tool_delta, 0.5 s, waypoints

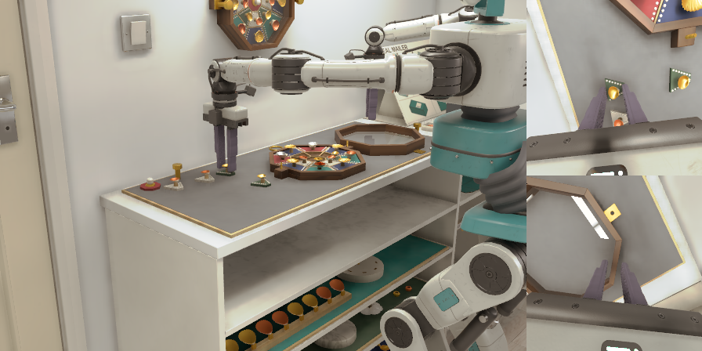R 356 476 2026, 0 100 0, -6 0 100, 27. L -104 515 1609, 0 100 0, 72 0 -70, 32. Base. Camera 550, 0 32 95, 100 1 0

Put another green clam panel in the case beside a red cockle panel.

R500500500 L501500492500500500483 B500500500
